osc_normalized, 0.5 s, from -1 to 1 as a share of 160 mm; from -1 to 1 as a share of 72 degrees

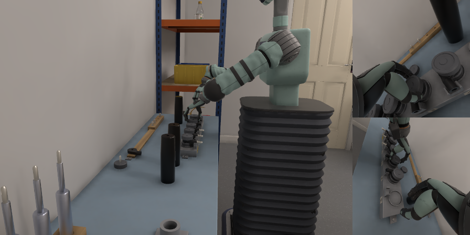R 385 -233 127, 0 0 -100, 70 71 1, 33, tips 12 17 104, 17 62 105, 3 62 105. L 407 -26 73, 1 0 -100, -98 -18 -1, 41, tips 12 -13 104, 17 -66 105, 3 -68 105. Base. Camera 285 1375 451, 14 -96 -25, -99 -15 1

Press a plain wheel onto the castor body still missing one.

[0.007, -0.001, -0.004, 0.000, 0.000, 0.000, 0.18, 0.000, 0.000, 0.000, 0.000, 0.000, 0.000, 0.000, 0.000, 0.000, 0.007, 0.001, 0.105, 0.000, 0.000, 0.000, 0.34, 0.017, -0.045, -0.032, 0.001, 0.039, -0.019, 0.000, 0.012, -0.003, 0.000, 0.000, 0.000]
